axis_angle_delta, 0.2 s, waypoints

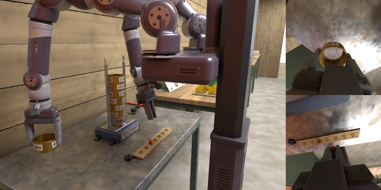R 201 -31 874, -32 1 -95, -2 -100 -1, 18. L 416 374 876, 0 0 -100, -82 -57 0, 81. Base. Camera -226 785 1210, 49 -84 -24, -87 -50 -2

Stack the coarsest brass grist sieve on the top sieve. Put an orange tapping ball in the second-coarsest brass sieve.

right position: 5.3 -4.8 7.7; rotation: -0.17 -0.98 0.00 3.6; gripper: 0.9
left position: -3.7 -7.4 5.8; rotation: -0.29 0.95 -0.13 0.6; gripper: 7.0
base: 0.1 0.0 0.0
